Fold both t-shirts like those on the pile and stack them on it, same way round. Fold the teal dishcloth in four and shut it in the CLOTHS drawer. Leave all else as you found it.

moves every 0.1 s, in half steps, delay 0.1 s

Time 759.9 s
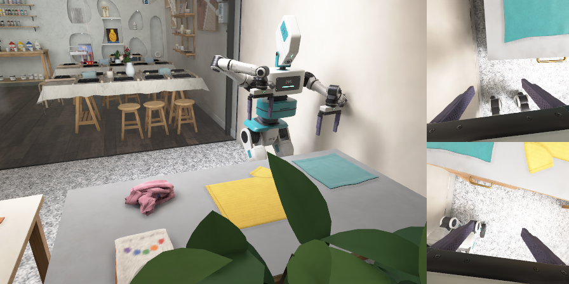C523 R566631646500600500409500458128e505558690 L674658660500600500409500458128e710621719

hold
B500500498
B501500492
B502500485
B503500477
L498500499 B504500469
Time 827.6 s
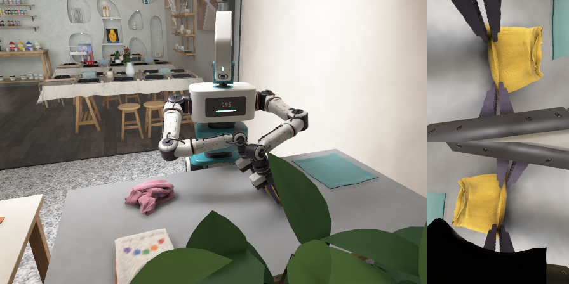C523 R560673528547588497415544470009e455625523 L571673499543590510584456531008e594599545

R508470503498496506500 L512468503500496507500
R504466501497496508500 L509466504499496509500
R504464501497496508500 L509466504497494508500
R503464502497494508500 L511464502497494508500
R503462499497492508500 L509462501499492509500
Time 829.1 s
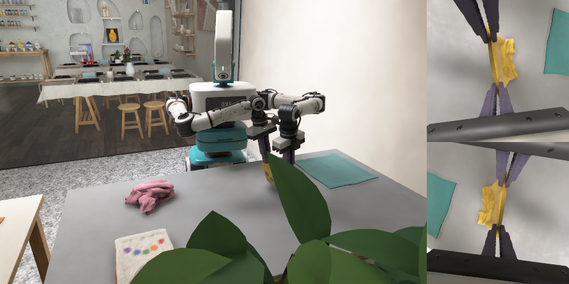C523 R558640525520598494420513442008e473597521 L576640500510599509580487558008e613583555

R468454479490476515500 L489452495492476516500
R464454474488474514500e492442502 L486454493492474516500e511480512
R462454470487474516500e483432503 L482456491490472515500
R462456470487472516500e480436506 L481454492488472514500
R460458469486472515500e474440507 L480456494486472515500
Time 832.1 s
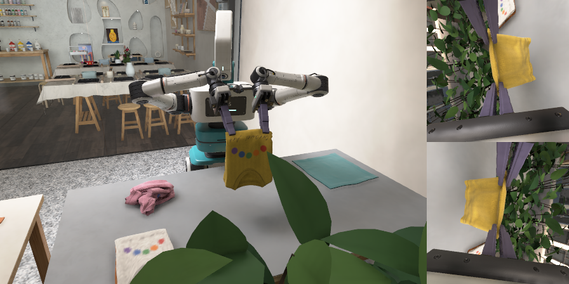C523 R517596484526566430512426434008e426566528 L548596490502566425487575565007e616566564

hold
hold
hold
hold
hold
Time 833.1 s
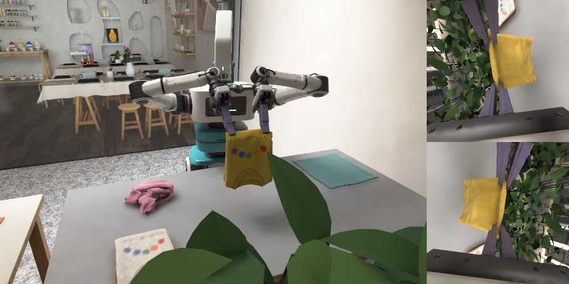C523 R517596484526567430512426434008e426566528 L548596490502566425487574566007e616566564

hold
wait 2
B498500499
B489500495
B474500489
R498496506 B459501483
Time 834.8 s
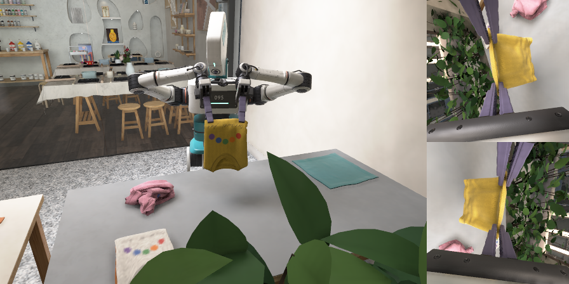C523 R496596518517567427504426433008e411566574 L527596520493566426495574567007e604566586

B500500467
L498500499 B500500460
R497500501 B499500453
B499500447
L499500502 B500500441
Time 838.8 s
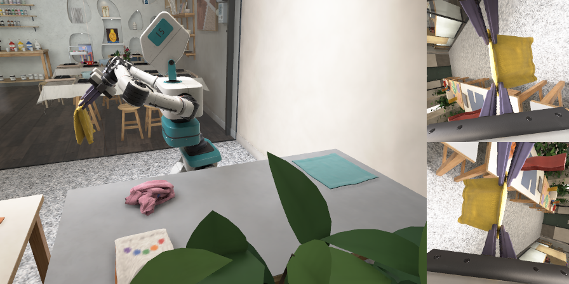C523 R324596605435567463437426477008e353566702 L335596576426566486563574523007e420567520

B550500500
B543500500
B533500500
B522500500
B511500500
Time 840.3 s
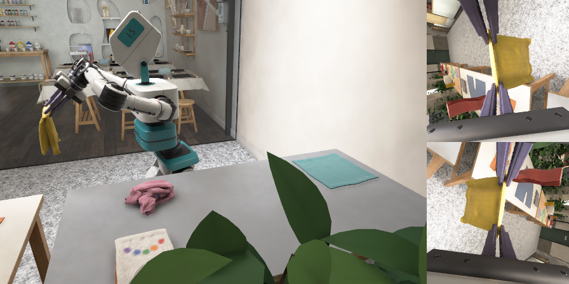C523 R300596571442567453442426467008e312566671 L316596544430566474558574534007e408566504

R500500500500498500500 B514501563
L499500497 B515501567
B515501571
B516501574
B516501577
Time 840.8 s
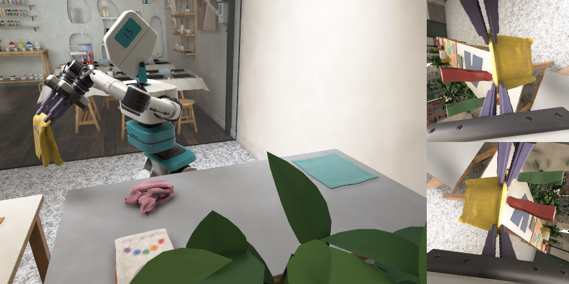C523 R311596537456567440452426453008e297566637 L333596514439566457547574547007e433566499

B517501579
L503500499 B517502580
B518502581
B518501582
R500500500 B517501581
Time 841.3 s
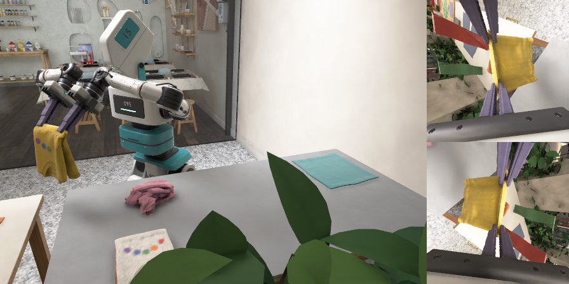C523 R336596500477567429469426441008e292566592 L364596486455566440531574559007e464567501

B517501580
B517501578
B516501576
B515501573
B515501569
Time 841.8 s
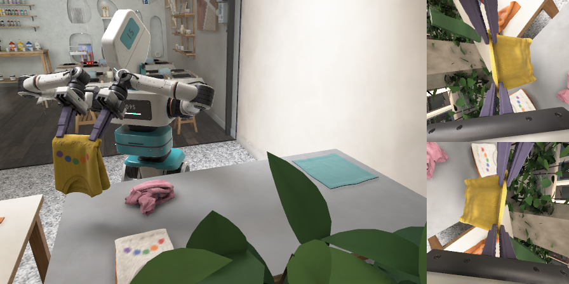C523 R370596473500567425488426434008e301566547 L401596468475566429511574566007e492567513

B514501565
L498500499 B513501561
B512501556
B511501550
B510500544
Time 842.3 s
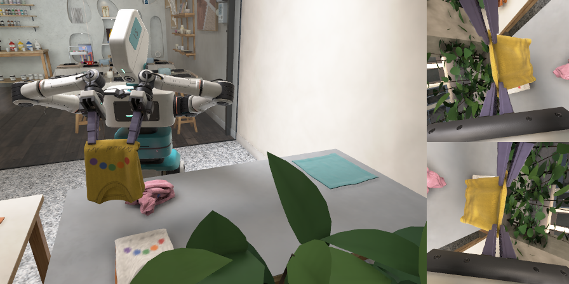C523 R404596460518567428505426433008e318566514 L435596462493566425495574567007e511567529

B509500538
R497500501 B507500532
L499500502 B505500526
B504500519
L497498501 B502500511
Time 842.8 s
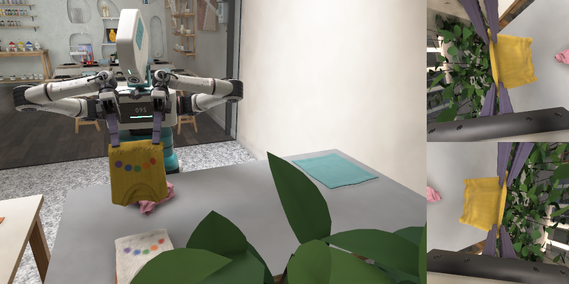C523 R423596456528567431515426434008e331566498 L454596463504566425485574565007e520567539

R497500501
hold
hold
hold
hold
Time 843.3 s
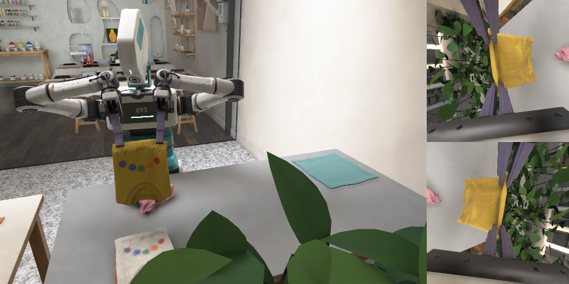C523 R425596456529567431516426435008e332567496 L456596463505566425484574565007e521566541

L500500500
hold
hold
hold
hold
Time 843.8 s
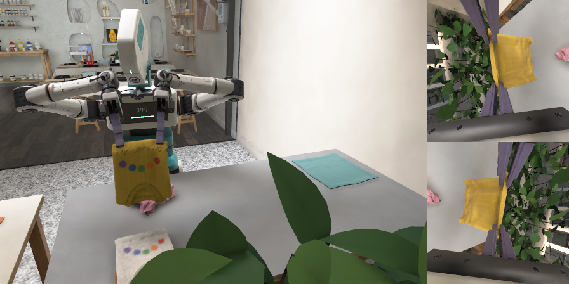C523 R425596456529567431516426435008e332567496 L456596463505566425484574565007e521566541

hold
hold
hold
hold
hold
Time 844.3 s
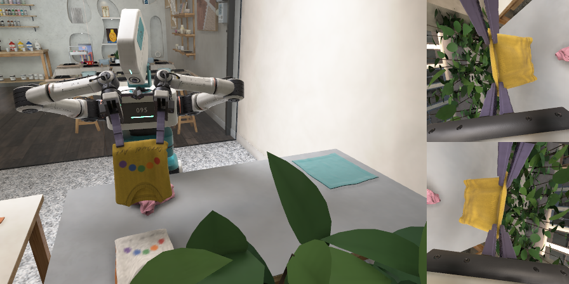C523 R425596456529567431516426435008e332567496 L456596463505566425484574565007e521566541

hold
hold
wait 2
R501500496 L501500496
R502500489 L502500489
R504502479497500501500 L506502480
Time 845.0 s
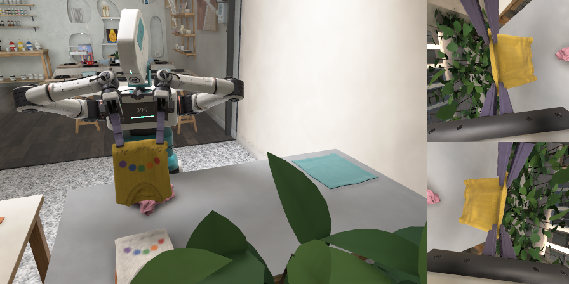C523 R426596456529566431516426435008e332567496 L456596463505566425484574565007e521566541

R506502468 L507502471497498501500
R509502458496498499500 L509502461496498499500
R510502449497496498500 L510504452497498498500
R513506439497496498500 L513506444496496499500
R515508433494498498500 L515506438494496498500
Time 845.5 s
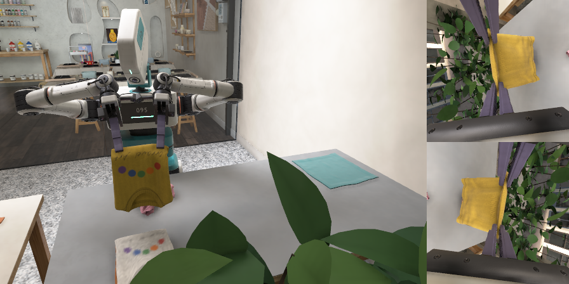C523 R428596444531565430516424437008e334570494 L458597452507565424484576563007e518569537

R517508427491496499500 L516508432492496497500
R519510424492496497500e514514493 L517510427491496499500e485512483
R518514421492496497500 L518512426491496499500e483512482
R521512418491496496500 L520514422491496499500e480516480
R522514416491496496500 L521516421489496498500
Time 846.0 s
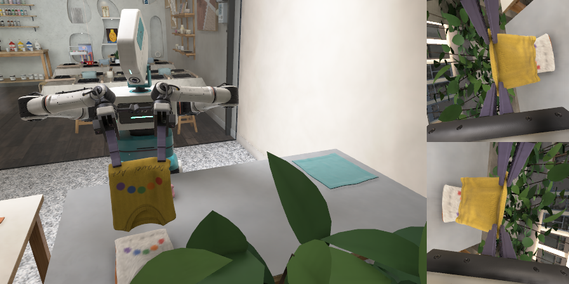C523 R433600423534560427517420442008e340575491 L463600432511560421483580558007e513573531

R521516418489496498500 L521516421489498498500
R521518421489498498500 L522518423489498498500
R522520423489498495500 L519520427489496498500
R522522426489498495500 L518522428489496498500
R519524431489498495500 L518524433489498495500
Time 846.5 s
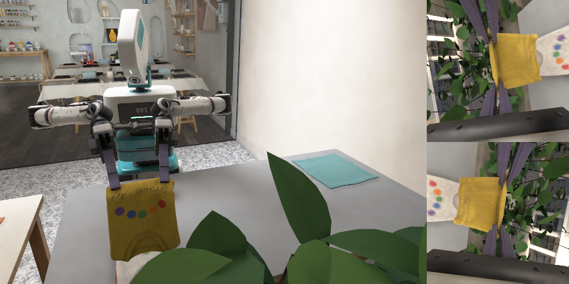C523 R439605403538553424517416449008e347581489 L468604413515554417483584551007e506578526

R517524437491498496500 L518524440489498495500
R517522442489498498500 L516522446489498498500
R516520451489498498500 L515522452491500499500e476518486
R513520458492498497500 L513520458492500497500
R510514466495500497500 L509514468492498497500
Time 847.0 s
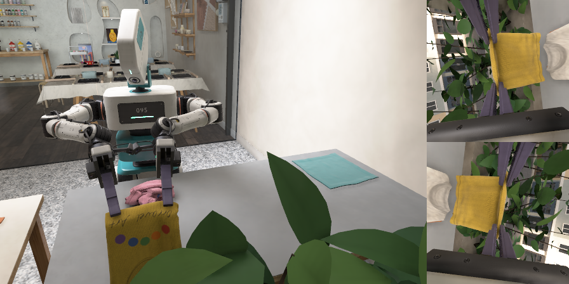C523 R444612385541545421516411457008e360589487 L473612395518546413485589543007e496586520

R509512472495500497500 L508514474
R507508483 L507510483496500499500
R504506491 L502504489
R502500494497500501500
hold
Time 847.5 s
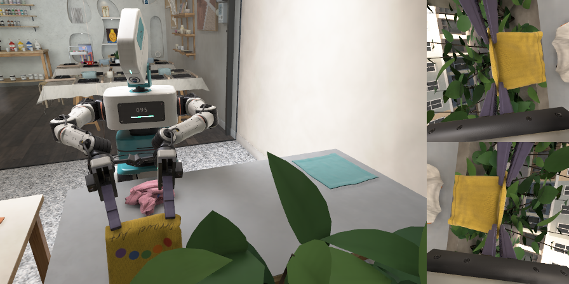C523 R446615379542542420514410460008e366592488 L475615390519542411486590540007e493589518

hold
hold
hold
hold
hold
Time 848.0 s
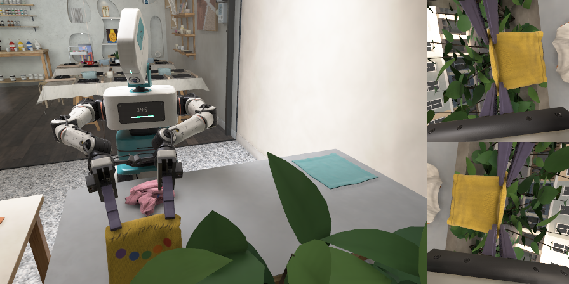C523 R445615379542542419515409460008e365592488 L475615390519542411486591540007e493589518

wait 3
R498512503 L501512503
R497524508 L498524506
R498530511 L496530509
R494528513e478506497 L496526514
R493526517 L493524517
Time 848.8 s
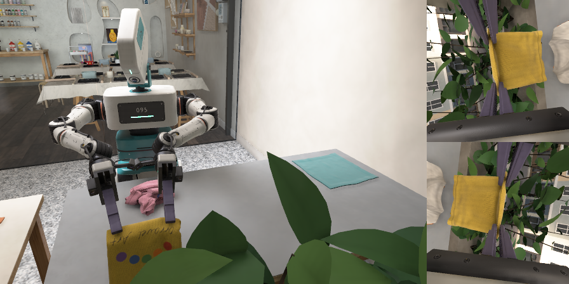C523 R445620381542542419515409460008e362594487 L474620391519542411486591540007e496591519

R493520522 L493522522
R489518528 L490518529
R486514536 L489512536
R486512543 L484510542e529494514
R484510547 L484512547e529494514
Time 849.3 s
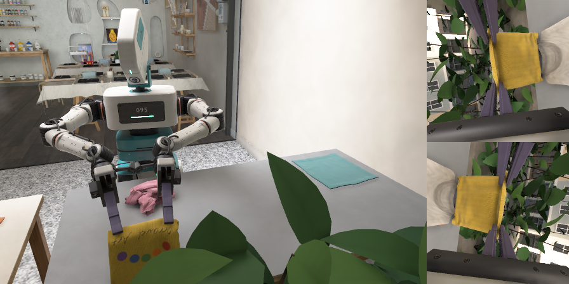C523 R442624388542542419515409461008e354596487 L472624398518542411486591540007e501593521

R482512546 L484512547e524498511
R484512547 L484512547
R483516548503500499500 L484514547
R483514548 L483514548502500501500
R484518547503500502500e467500507 L483516548503500502500
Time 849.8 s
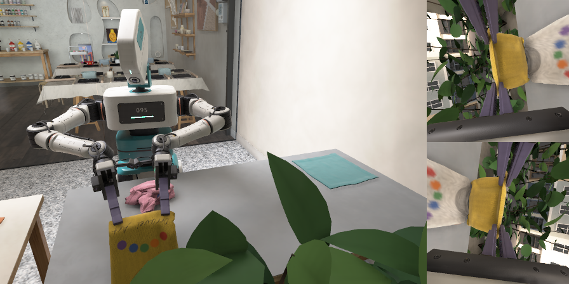C523 R438628401542542420514409460008e341598488 L467628411518542411486591540007e508592524

R484520547e475500505 L485520545
R485524545503500502500e471506507 L485526545504500501500
R484532542506500502500e477510506 L485532545506498502500
R485534541506500502500 L485534541506498502500
R486538539506500502500 L486536539506500502500
